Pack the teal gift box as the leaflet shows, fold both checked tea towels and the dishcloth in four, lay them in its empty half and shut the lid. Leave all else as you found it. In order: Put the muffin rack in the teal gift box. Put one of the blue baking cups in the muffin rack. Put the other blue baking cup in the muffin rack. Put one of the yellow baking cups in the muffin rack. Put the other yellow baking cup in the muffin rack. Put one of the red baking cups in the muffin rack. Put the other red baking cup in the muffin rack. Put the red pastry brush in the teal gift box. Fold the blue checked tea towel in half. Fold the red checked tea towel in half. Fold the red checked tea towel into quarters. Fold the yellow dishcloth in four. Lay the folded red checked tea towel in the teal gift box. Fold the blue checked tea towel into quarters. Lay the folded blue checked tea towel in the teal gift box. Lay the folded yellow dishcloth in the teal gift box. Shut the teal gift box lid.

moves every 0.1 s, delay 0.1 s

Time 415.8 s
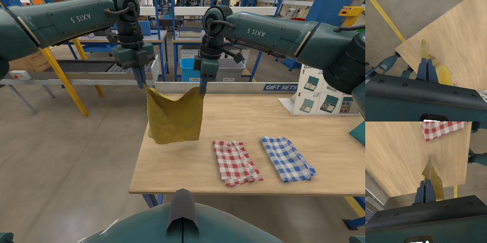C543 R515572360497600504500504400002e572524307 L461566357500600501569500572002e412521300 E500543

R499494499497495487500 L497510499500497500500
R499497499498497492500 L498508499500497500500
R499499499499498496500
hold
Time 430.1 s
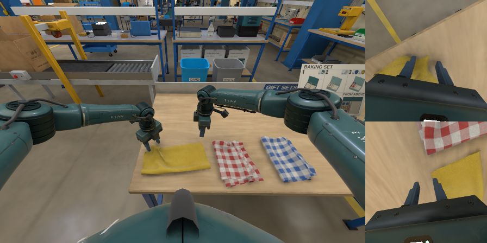C543 R521631362500600500497500400033e570553310 L461642350500600500563500578050e412557303 E500543

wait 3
L500501500
L500502500
hold
L500501500500500500489
hold
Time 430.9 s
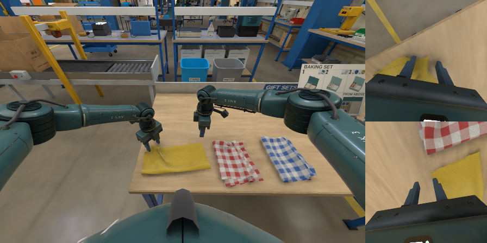C543 R521631362500600500497500400033e570553310 L461643350500600500563500578050e412557303 E500543

hold
hold
L500500500500500500490
hold
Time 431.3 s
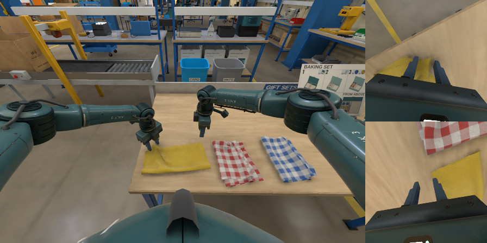C543 R521631362500600500497500400033e570553310 L461643350500600500563500578035e412557303 E500543

hold
L500501500
L500501500500500500490
L500502500
hold
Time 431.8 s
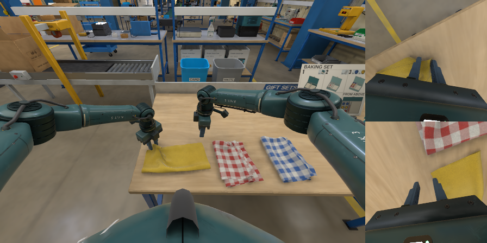C543 R521631362500600500497500400033e570553310 L461643350500600500563500578019e412557303 E500543

hold
L500501500500500500490
hold
hold
